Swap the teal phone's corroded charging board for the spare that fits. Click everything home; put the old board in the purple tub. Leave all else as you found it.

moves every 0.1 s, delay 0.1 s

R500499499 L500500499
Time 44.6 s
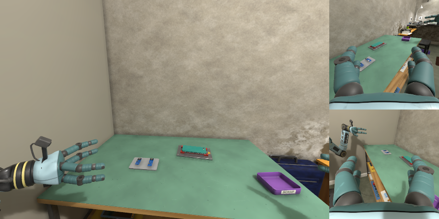C512 R602558316415507553552488585112t519434631i519566631m481566631r481434631e616593230 L447558340582507556555512418112t519566631i519434631m481434631r481566631e412623277 E523512

R500498499 L500498499
R499494499e500495501 L500494499e500495500
R499489499e500489500 L499488499e500489500
R499482499e500482500 L499482499e501482499
R500476499e500476501 L499476499e500477500
R500470499e500472502 L500471499e498472502
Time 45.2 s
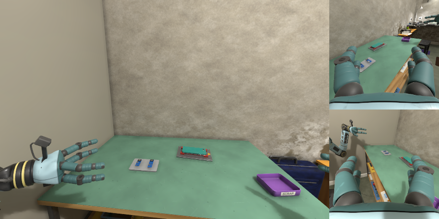C512 R602558316415507553552488585112t519434631i519566631m481566631r481434631e616592230 L447558340582507556555512418112t519566631i519434631m481434631r481566631e412622277 E523512

R500467499e500470503 L500467499e496470504
R499469499e500472502 L500469499e497471503
R499471499e500473501 L500471499e499473501
R499473499e500474501 L500473499e500474500
R500474499e500474500 L500474499e501475499
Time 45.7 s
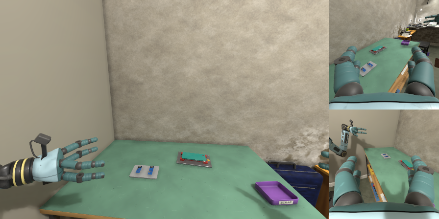C512 R602556316415507553552488585112t519434631i519566631m481566631r481434631e617591230 L447556340582507556555512418112t519566631i519434631m481434631r481566631e411621278 E523512

R500474499e500474500 L499474499e501474500
R500473499e500473501 L499473499e500474500
R500474499e500474501 L499474499e500474500
R500475499e500475501 L500475499e501475499
R499474499e500475500 L500474499e501475499
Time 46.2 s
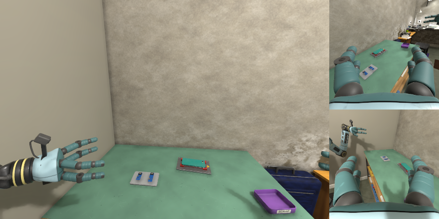C512 R602556316415507553552488585112t519434631i519566631m481566631r481434631e617591230 L447556340582507556555512418112t519566631i519434631m481434631r481566631e411621278 E523512

R499473499e500474500 L500473499e500474500
R499473499e500474501 L499473499e500473500
R500473499e500474501 L499473499e500474500
R500474499e500474501 L499474499e501474499
R500473499e500473500 L500473499e500473500
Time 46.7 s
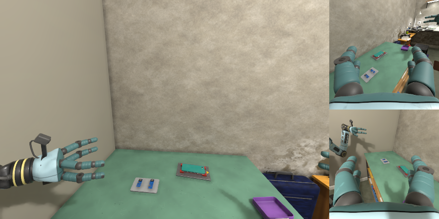C512 R602556316415507553552488585112t519434631i519566631m481566631r481434631e616591231 L447557340582507556555512418112t519566631i519434631m481434631r481566631e411621278 E523512

R500473498e500473500 L500474499e501474499
R499473498e500473500 L500473499e500474500
R499474498e500474500 L500474499e501474500
R499477499e499475500 L500476499e502476498
R500481499e499478499 L499481499e504480496
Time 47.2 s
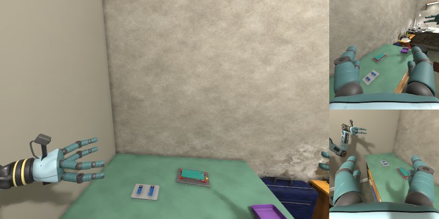C512 R602557316415507553552488585112t519434631i519566631m481566631r481434631e616592230 L447557340582507556555512418112t519566631i519434631m481434631r481566631e411621278 E523512

R500487499e499485500 L499488498e503486496
hold
hold
hold
hold
B500499503
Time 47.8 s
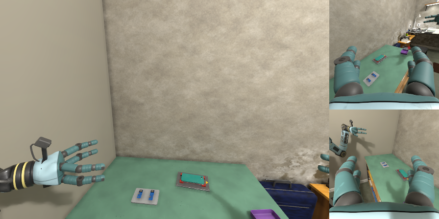C512 R602558316415507553552489585112t519434631i519566631m481566631r481434631e616594230 L447559339582507556555512418112t519566631i519434631m481434631r481566631e412623276 E523512

B501498508
L500499499 B503497516
B505496523
B506494530
B506493537
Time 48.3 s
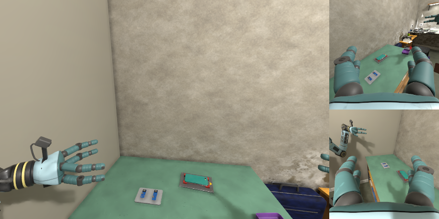C512 R602558316415507553552488585112t519434631i519566631m481566631r481434631e617594232 L447559340582507556555512418112t519566631i519434631m481434631r481566631e412623276 E523512

B507491544
B509490550
B511489556
B512488561
B512487567
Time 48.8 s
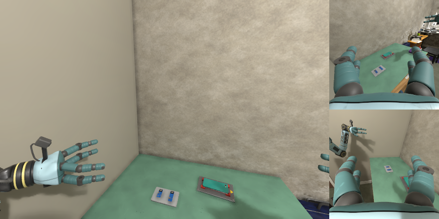C512 R602558316415507553552488585112t519434631i519566631m481566631r481434631e617594233 L447558340582507556555512418112t519566631i519434631m481434631r481566631e411623275 E523512

B513487571
R499499498 B514486575
B515485579
B515484582
B515484584
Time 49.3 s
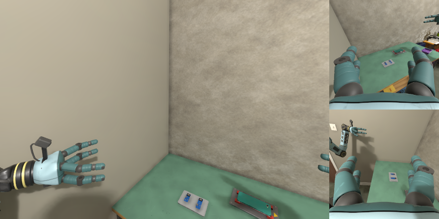C512 R602558316415507553552488585112t519434631i519566631m481566631r481434631e617594234 L447559340582507556555512418112t519566631i519434631m481434631r481566631e411623275 E523512

B516484586
B517484588
B517483588
B516483588
B516483587
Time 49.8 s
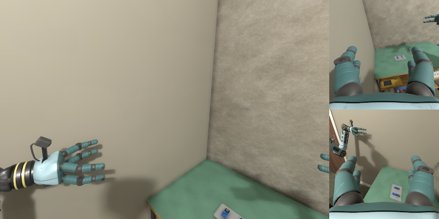C512 R602558316415507553552489585112t519434631i519566631m481566631r481434631e617593234 L447559340582507556555512418112t519566631i519434631m481434631r481566631e411623274 E523512

B516484586
B516484584
B515485582
B514485579
B514486575
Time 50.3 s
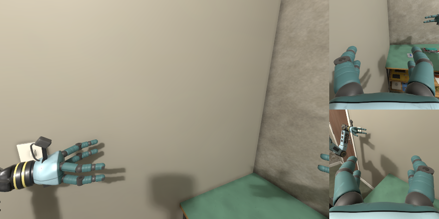C512 R602558316415507553552489585112t519434631i519566631m481566631r481434631e617593234 L447559340582507556555512418112t519566631i519434631m481434631r481566631e411623274 E523512

B513486570
B512487566
B511488561
B510490556
B509491549
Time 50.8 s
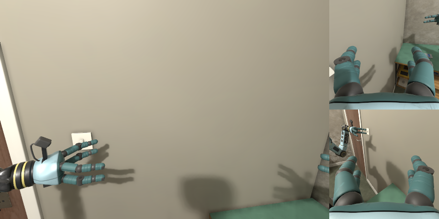C512 R602558316415507553552488585112t519434631i519566631m481566631r481434631e616594233 L447558340582507556555512418112t519566631i519434631m481434631r481566631e411623275 E523512

B508492543
B507492536
B505494530
B504495523
B503497515
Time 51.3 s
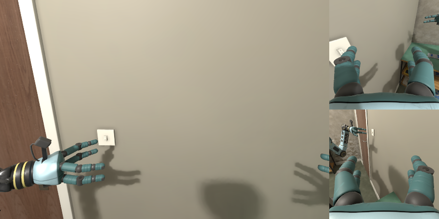C512 R602558316415507553552489585112t519434631i519566631m481566631r481434631e616594231 L447558339582507556555512418112t519566631i519434631m481434631r481566631e411623276 E523512

B501498508
hold
hold
hold
hold
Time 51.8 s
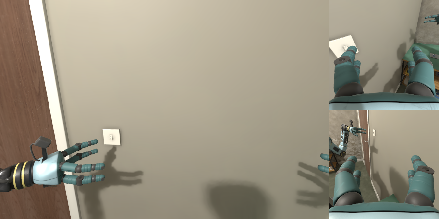C512 R602558316415507553552488585112t519434631i519566631m481566631r481434631e616594230 L447558340582507556555512418112t519566631i519434631m481434631r481566631e412623277 E523512

hold
E493502
E476507
E450515
E420524
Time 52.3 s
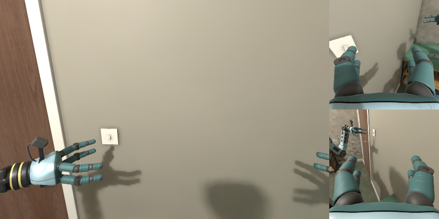C513 R598558321413507549548488587112t519434631i519566631m481566631r481434631e616593236 L442558337579507560559512420112t519566631i519434631m481434631r481566631e410623272 E521513

E392533
E367541
E347547
E333551
E326553
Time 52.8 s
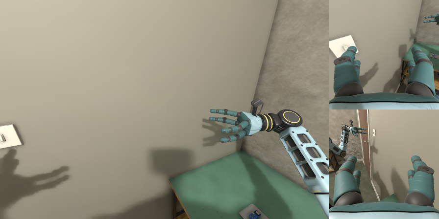C524 R525554361401507489488488599112t519434631i519566631m481566631r481434631e590589302 L390554283529507595595512470112t519566631i519434631m481434631r481566631e401619211 E485524

E326553
E333551
E347547
E367541
E393533
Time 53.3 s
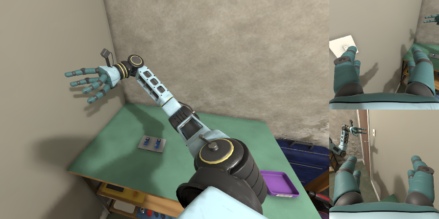C538 R422549339439507421421488560112t519434631i519566631m481566631r481434631e509584345 L384549187452507587587512547112t519566631i519434631m481434631r481566631e444613146 E439538

E422523
E454514
hold
hold
hold
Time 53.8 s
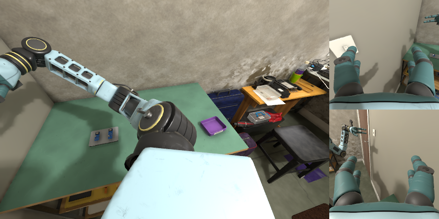C545 R385546300476507403403488523112t519434631i519566631m481566631r481434631e462581340 L411546145421507561561512578112t519566631i519434631m481434631r481566631e482611131 E415545

hold
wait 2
R508505507505499502500t500506500i500494500m500494500r500506500
R516511515510497505500t500509501i500491502m500491502r500509502
R527518526517495508500t500521504i500468505m500468505r500532505
R534523533522493510500t500504499i500497499m500497499r500503499
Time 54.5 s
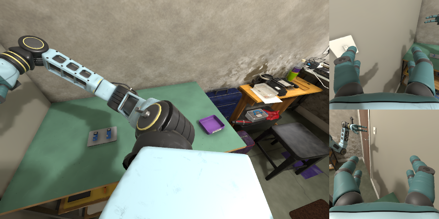C545 R387548302478513403403484520101t519441632i519559632m481559632r481441632e464580342 L411546145420507560561512579112t519566631i519434631m481434631r481566631e482611131 E415545

R539527537525492511500t500500498i500503497m500503497r500497497
R541528539526491511500i500509496m500509496r500491496
R541529540527491512500t500513501i500482501m500482501r500518501e534484522
R541529539528491512500t500532499i500453495m500453495r500547495e541478524
R542530539528491512500t500497500i500503499m500503499r500497499e550470525
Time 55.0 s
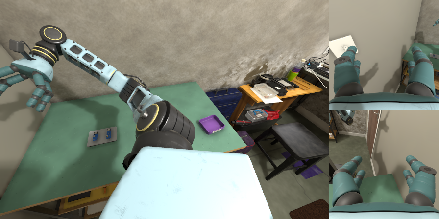C545 R403561318483543411407464500077t519453632i519546633m481546633r481454633e477575351 L411546145420507560561512579112t519566631i519434631m481434631r481566631e482611131 E415545

R543530539528491511500
R543530539527491511500e551477514
R541529537527491511500e541499505
R541529536527491512500t500498499e530520498
R541530537528491511500e528529494
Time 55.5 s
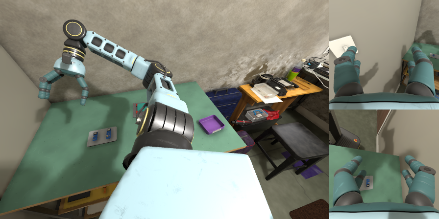C545 R419574335483571432416453472092t519445632i519554631m481554631r481446631e496570356 L411546145420507560561512579112t519566631i519434631m481434631r481566631e482611131 E415545

R542530539527489508500e530522494
R543530540527487504500e531513495
R542530540526485501500e531503497
R541531539526484499500e533498497
R541531539526484497500e534498495
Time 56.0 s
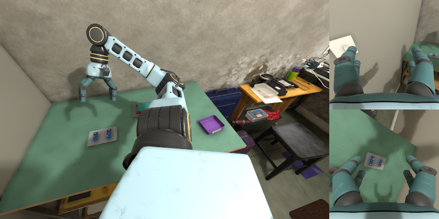C545 R436587352484590460429461441093t519445631i519555631m481555631r481445631e509576354 L411546145420507560561512579112t519566631i519434631m481434631r481566631e482611131 E415545

R541531538526484497500e535500492
R542531539526483497500e538501489
R542531539526483497500e539505486
R543531539526483497500e539510482
R542531539526484498500e540514477
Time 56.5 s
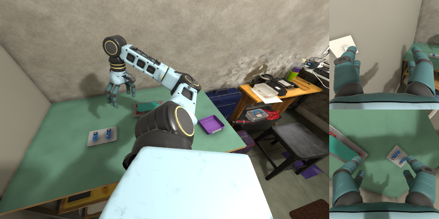C545 R453601370493599493447490416093t519445631i519555631m481555631r481445631e525578350 L411546145420507560561512579112t519566631i519434631m481434631r481566631e482611131 E415545

R542532539526484498500
R541533539524483498500e537519469
R538535540520481497500e529521470
R533538541514480496500e517524474
R524543542503477495500e502515490
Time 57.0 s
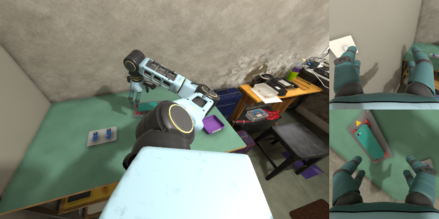C545 R469615387493597524472521406093t519445631i519555631m481555631r481445631e538585339 L411546145420507560561512579112t519566631i519434631m481434631r481566631e481611131 E415545

R514547541493475493500
R504548539484475491500
R498545535480477491500
R497537525483483493500
R499528515490490496500
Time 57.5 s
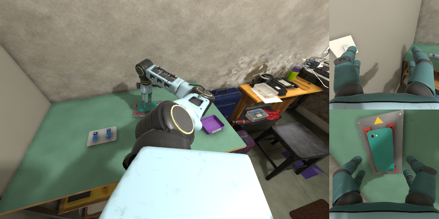C545 R473634403498600506509507401093t519445631i519555631m481555631r481445631e527582347 L411546145420507560561512579112t519566631i519434631m481434631r481566631e481611131 E415545

R501517506496496498500
hold
R501502500500500500500
hold
hold
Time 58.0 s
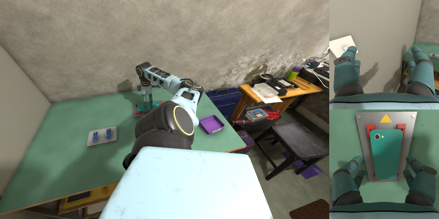C545 R473640406500600500515500401093t519445631i519555631m481555631r481445631e523581349 L411546145420507560561512579112t519566631i519434631m481434631r481566631e482611131 E415545

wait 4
R501499499
hold
hold
R502508496t500501500
R502517494500499500500t500509501i500486501m500486501r500514501
R502524494t500503500i500497500m500497500r500503500
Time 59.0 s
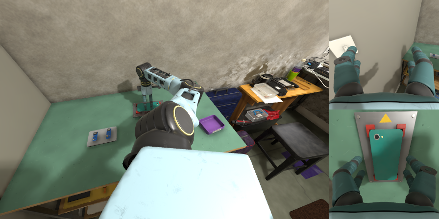C545 R473642405500600500515500401089t519447631i519552631m481552631r481448631e524582348 L411546145420507560561512579112t519566631i519434631m481434631r481566631e482611131 E415545

R501523496t500513501i500481501m500481501r500519501
R501516498t500497499i500504499m500504499r500496499
R501508499
Ri500510499m500510499r500491499
R500500499i500505499m500505499r500495499
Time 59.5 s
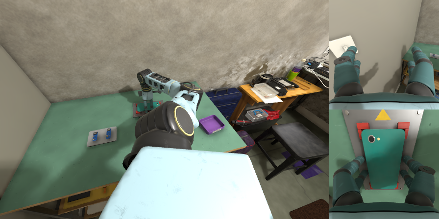C545 R473648404500600500516500401086t519448631i519550631m481550631r481450631e524583347 L411546145420507560561512579112t519566631i519434631m481434631r481566631e482611131 E415545

Rr500498500
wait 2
Rt500507500i500493500m500493500r500506500
Rt500513500i500487500m500487500r500512500
Rr500512500
Rt500506500i500494500m500495500r500505500
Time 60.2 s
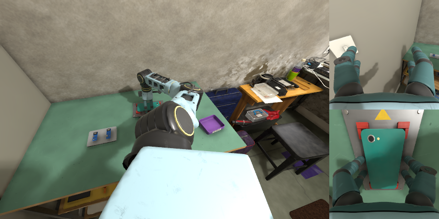C545 R473648404500600500516500401072t519456631i519544631m481544631r481455631e524583348 L411546145420507560561512579112t519566631i519434631m481434631r481566631e482611131 E415545

Rt500509500i500488500m500488500r500511500
Rt500528496i500461491m500461491r500539492
Rt500543487i500441474m500441474r500560475
Rt500545485i500440470m500440470r500561471
Rt500540488i500444475m500444475r500556476
R501496498t500535491i500450481m500450481r500550482
R501493498t500531494i500455486m500455486r500544487
R501489498t500528495i500459489m500459489r500540490
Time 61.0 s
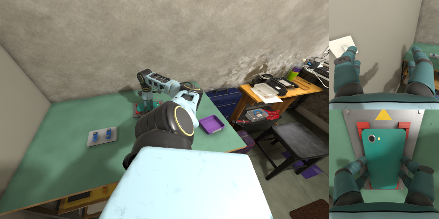C545 R473648404500600500516500401065t519459630i519541631m481541631r481459631e524583347 L411546145420507560561512579112t519566631i519434631m481434631r481566631e482611131 E415545

R501484498t500526496i500462490m500462490r500537491
R501483498t500524496i500464491m500464491r500535492
R500487499t500522497i500467493m500467493r500532494
R500492501
Ri500466493
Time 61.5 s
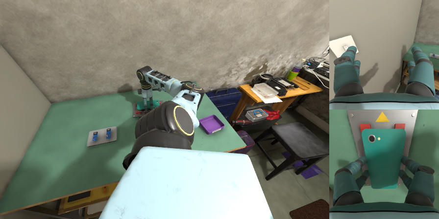C545 R473643404500600500516500401066t519459630i519541631m481541631r481458631e525582348 L411546145420507560561512579112t519566631i519434631m481434631r481566631e482611131 E415545

Rt500523497i500465492m500465492r500533493
hold
Rt500524497i500464492m500464492r500534493
hold
R496498498
R487495497500500499500t500525496i500463491m500463491r500536492
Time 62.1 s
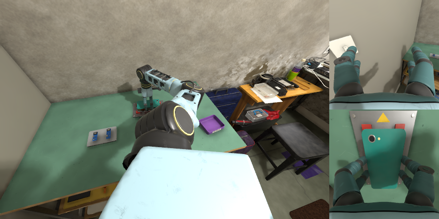C545 R473642404500600500516500401066t519459631i519541631m481541631r481458631e524582348 L411546145420507560561512579112t519566631i519434631m481434631r481566631e482611131 E415545

R473494495
R457495492501500498500
R446497491501500497500
R440499489501499497500e456474519
R443499490500500497500e453468517
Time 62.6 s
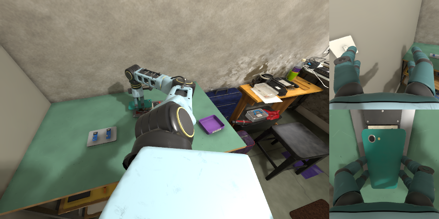C545 R455642401504600501517500401066t519459630i519541631m481541631r481459631e513577353 L411546145420507560561512579112t519566631i519434631m481434631r481566631e482611131 E415545

R451499492e457471512
R460499495501501499500t500524496i500464491m500464491r500535492e462493504
R466504496501501499500e465516496
R469516496
R473525495
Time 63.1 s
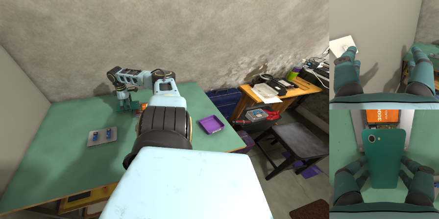C545 R438644398507600501516500401066t519459630i519541631m481541631r481459631e496576355 L411546145420507560561512579112t519566631i519434631m481434631r481566631e482611131 E415545

R482527496501499500500
R492521497
R499512499
Ri500465492m500465492r500534493
hold
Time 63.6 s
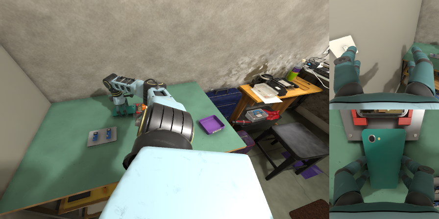C545 R433652397507600502517500401066t519459630i519541631m481541631r481459631e490582352 L411546145420507560561512579112t519566631i519434631m481434631r481566631e482611131 E415545

hold
Rt500520497i500469494m500469494r500529495
Rt500518499i500473496m500473496r500526497
Rt500506503i500487502m500487502r500512502
Rt500488503i500509503m500509503r500491503
Rt500482501i500523500m500519501r500482500
Rt500479498m500524498r500478498
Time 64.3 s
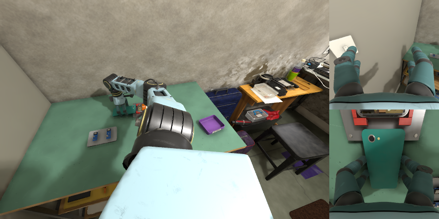C545 R433652398507600502516500401076t519452634i519544634m481543634r481454634e490582352 L411546145420507560561512579112t519566631i519434631m481434631r481566631e482611131 E415545

Ri500517497
Ri500508498m500513497
hold
R501498499t500502500i500497500m500498500r500502500
R501489499t500512500i500489500m500488500r500511500
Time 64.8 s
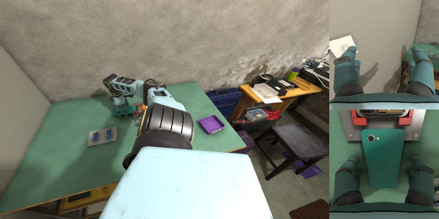C545 R433652397507600502517501401112t519435631i519565631m481567631r481434631e490582352 L411546145420507560561512579112t519566631i519434631m481434631r481566631e482611131 E415545

R501477499i500489500m500487500
R509470501500500501500t500511499i500490499m500489499r500510499
R519469503499500502500t500511499i500490499m500489499r500510499
R527472504499500502500t500512495i500489498m500488497r500510499
R529480503499500503500t500513488i500488492m500487491r500511494e532468509
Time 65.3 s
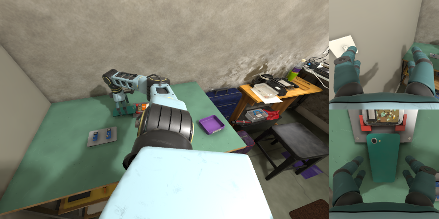C545 R437643398506600502516501401081t519453631i519550631m481550631r481450631e498574355 L411546145420507560561512579112t519566631i519434631m481434631r481566631e482611131 E415545

R529489502499500503500t500515484i500486486m500484485r500513488e532487502
R530496502499500503500t500505492i500486485m500491490r500516484
R532499504499500503500t500505494i500495492m500495493r500505492
R531503505t500503497i500495494m500495495r500505494
R526509505499500502500t500504498i500497499m500495498r500503499
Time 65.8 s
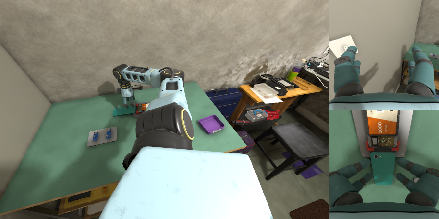C545 R449639400501600500516500401049t519468616i519533617m481534618r481466618e511575354 L411546145420507560561512579112t519566631i519434631m481434631r481566631e482611131 E415545

R517510503t500501499i500499499m500499499r500501499
Ri500499498m500499498r500501498
Rr500502497
R501500499i500499499
hold
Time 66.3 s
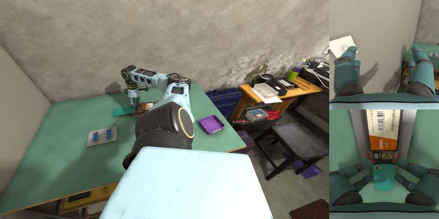C545 R454642401500600500516500401044t519470614i519530614m481530614r481470614e513577353 L411546145420507560561512579112t519566631i519434631m481434631r481566631e482611131 E415545

hold
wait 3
R500509499
R499519500501500500500
R499526500
R499525500
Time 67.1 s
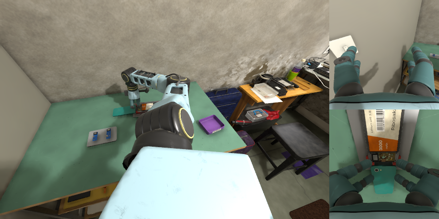C545 R454647401501600500516500401043t519470614i519530614m481530614r481470614e512578353 L411546145420507560561512579112t519566631i519434631m481434631r481566631e482611131 E415545

R500517500
hold
hold
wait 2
R501503499t500504496i500496496m500496496r500504496
Rt500509495i500491495m500491495r500509495
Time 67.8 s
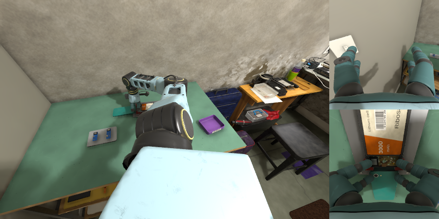C545 R454651401500600501517501401043t519471614i519530614m481530614r481471614e510578354 L411546145420507560561512579112t519566631i519434631m481434631r481566631e482611131 E415545

R501503499t500509496i500491496m500491496
R501503499t500507497i500488495m500491497r500509497
Rt500515492i500477487m500484492r500516492
Rt500521487i500470479m500479486r500521486
R501499499m500484489r500516489
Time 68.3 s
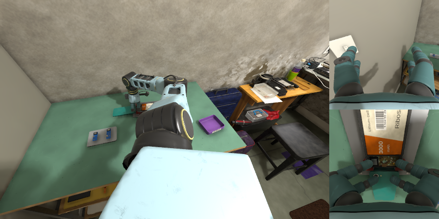C545 R454651401501600501517501401040t519472612i519529613m481514606r481487606e510578354 L411546145420507560561512579112t519566631i519434631m481434631r481566631e482611131 E415545

R501496499t500522483i500470474m500492492r500508492
R501492499m500498498r500502498
R501488499
R501483499
R501484498
